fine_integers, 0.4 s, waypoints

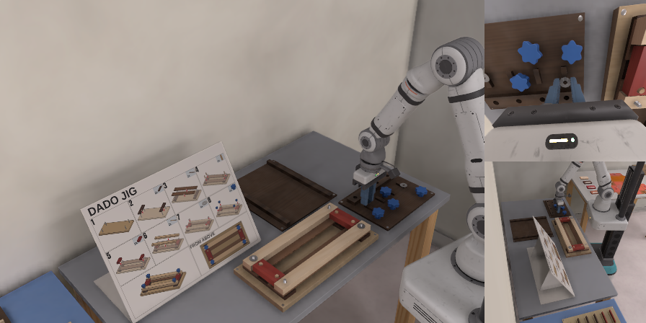R 454 56 890, 0 0 -100, -20 98 0, 20. Base. Camera -525 1032 1922, 73 -40 -55, -50 -87 -4
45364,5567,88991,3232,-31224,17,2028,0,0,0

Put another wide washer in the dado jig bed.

45762,12263,93991,3183,-31207,22,0,18,0,0
